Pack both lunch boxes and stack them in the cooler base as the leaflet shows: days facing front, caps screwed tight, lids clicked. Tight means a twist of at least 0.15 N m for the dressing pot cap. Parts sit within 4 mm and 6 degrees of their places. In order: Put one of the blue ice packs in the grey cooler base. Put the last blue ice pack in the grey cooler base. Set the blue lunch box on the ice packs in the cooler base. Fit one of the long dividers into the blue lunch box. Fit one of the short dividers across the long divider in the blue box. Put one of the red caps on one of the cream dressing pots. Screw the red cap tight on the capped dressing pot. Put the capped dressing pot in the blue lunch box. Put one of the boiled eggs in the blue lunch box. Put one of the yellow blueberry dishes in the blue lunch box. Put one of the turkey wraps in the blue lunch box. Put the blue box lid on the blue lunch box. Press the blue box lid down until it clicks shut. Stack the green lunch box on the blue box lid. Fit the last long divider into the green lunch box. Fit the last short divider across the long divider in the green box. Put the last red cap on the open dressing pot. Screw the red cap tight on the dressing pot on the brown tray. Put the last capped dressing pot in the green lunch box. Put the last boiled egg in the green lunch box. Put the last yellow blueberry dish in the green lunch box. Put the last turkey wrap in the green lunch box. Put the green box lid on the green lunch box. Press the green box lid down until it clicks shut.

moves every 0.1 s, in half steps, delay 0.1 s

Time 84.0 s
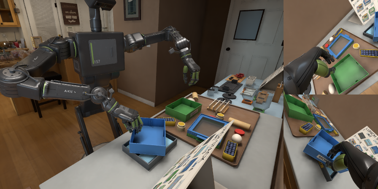C523 R492606395521598497597479489016t515531625i524562626m506562626r490541566l479539559e386544381 L568571463496600505440493580016t515469624i524438626m506437625r490460566l479461560e551510556

Rt500506500i500494500m500494500
Rt500506500i500493500m500494500
Rt500501499i500494499m500494499
Rt500507497i499497498m500498498
Rt501516494i498495497m500495496r500500497l500500498
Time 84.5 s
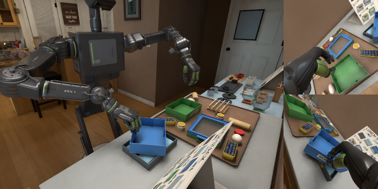C523 R492606395521598497597479489001t515538625i524553626m506553626r490541566l479539559e386544381 L568571463496600505440493580016t515469624i524438626m506437625r490460566l479461560e551510556

Rt503525490i498493496m499492495l501500497
R498494502500500498500t503523490i498490496m499490495r500500497
R496488502500500496500i498489495m499489494r500500497l501501498
R494478502498500490500l501500498
R494466500497500482500t502521491r500500497l500500498
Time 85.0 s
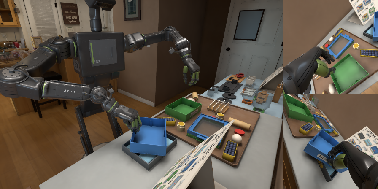C523 R492605395522598497597478489000t515541624i524554625m506554625r490540562l479540556e386544381 L568571463496600505440493580016t515469624i524438626m506437625r490460566l479461560e551510556

R494456500497500476500l500500498
R492448502497500472500r500501497l500500498
R494450502499500472500
R494458500499500476500i496488495m499487492r500501498l500501498
R496474500498500484500
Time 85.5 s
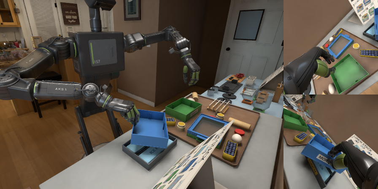C523 R491593395542591495590458490000t515541624i525554625m507555626r490541558l479540553e375548383 L568571463496600505440493580016t515469624i524438626m506437625r490460566l479461560e551510556

R498488502
R498496502t503520491m496486492r500501499l500501499
hold
hold
R502502504500512498500e508518506
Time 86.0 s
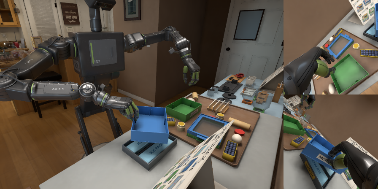C523 R491590395548588494587452490000t515541623i523555625m507555626r490542557l478541551e373549385 L568571463496600505440493580016t515469624i524438626m506437625r490460566l479461560e551510556

R506508510500524498500
R512514514500534500500
R514518516498544500500
R515518518498548498500
R515518518500548498500
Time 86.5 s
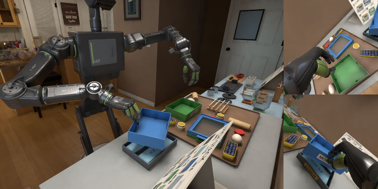C523 R494594397545588483582452469000t515541623i523555625m506555626r490542556l478542551e379562389 L568571463496600505440493580016t515469624i524438626m506437625r490460566l479461560e551510556

R514516514500542500500e565558534
R510512512498534500500e557542528
R506508508498524500500
R502502506500514500500
R498500504498508498500
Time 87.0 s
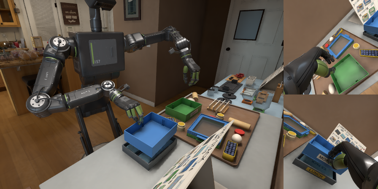C523 R497598400536588469566452443000t515541623i523555625m506555626r490542556l478542551e393576397 L568571463496600505440493580016t515469624i524438626m506437625r490460566l479461560e551510556

R498498502498502498500
hold
hold
R496504500492500496500
R496510502484502494500
